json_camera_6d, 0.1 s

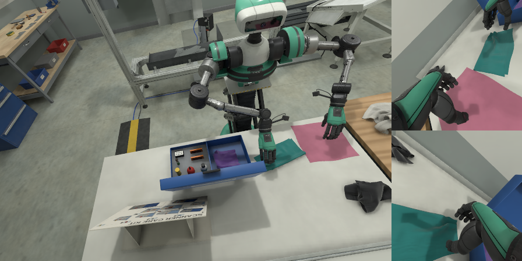R 378 129 930, 17 71 68, -2 69 -72, 60, tips 15 9 124, 21 84 125, 4 84 125, -12 85 122, -27 87 109. L 678 2 944, 12 66 74, 28 -74 61, 72, tips 15 -3 125, 21 -90 126, 4 -90 125, -12 -91 122, -27 -89 109. Base. Camera 1781, -14 -61 -78
{"right": {"position": [0.378, 0.129, 0.930], "rotation": [0.985, -0.114, -0.130, -0.016, 0.690, -0.723], "gripper": 0.060, "thumb": [0.015, 0.009, 0.124], "index": [0.021, 0.084, 0.125], "middle": [0.004, 0.084, 0.125], "ring": [-0.012, 0.085, 0.122], "little": [-0.027, 0.087, 0.109]}, "left": {"position": [0.678, 0.002, 0.944], "rotation": [-0.953, -0.130, 0.274, 0.278, -0.738, 0.615], "gripper": 0.072, "thumb": [0.015, -0.003, 0.125], "index": [0.021, -0.090, 0.126], "middle": [0.004, -0.090, 0.125], "ring": [-0.012, -0.091, 0.122], "little": [-0.027, -0.089, 0.109]}, "base": [0.000, 0.000, 0.000]}

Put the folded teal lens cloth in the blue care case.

{"right": {"position": [0.386, 0.126, 0.928], "rotation": [0.975, 0.002, -0.223, -0.159, 0.709, -0.687], "gripper": 0.060, "thumb": [0.015, 0.009, 0.124], "index": [0.021, 0.084, 0.125], "middle": [0.004, 0.084, 0.125], "ring": [-0.012, 0.085, 0.122], "little": [-0.027, 0.087, 0.109]}, "left": {"position": [0.719, -0.011, 0.942], "rotation": [-0.951, -0.138, 0.277, 0.281, -0.762, 0.583], "gripper": 0.073, "thumb": [0.015, -0.003, 0.125], "index": [0.021, -0.090, 0.125], "middle": [0.004, -0.091, 0.125], "ring": [-0.012, -0.091, 0.122], "little": [-0.027, -0.092, 0.108]}, "base": [0.000, 0.000, 0.000]}
